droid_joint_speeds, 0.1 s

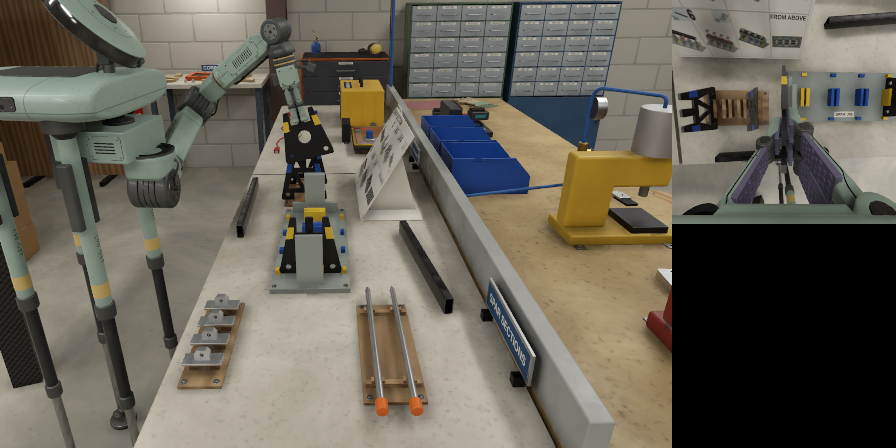R joints -95 112 50 91 63 112 -23, 563 286 308, 24 -3 -97, 17 -98 7, 5. Torso joints 610. Base. Camera 926 -1202 643, -15 90 -41, 99 16 -1

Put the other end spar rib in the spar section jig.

[0.53, 0.02, 0.30, 0.09, 0.00, 0.10, -0.50, 1.00, 0.000, 0.000, 0.000, 0.00]
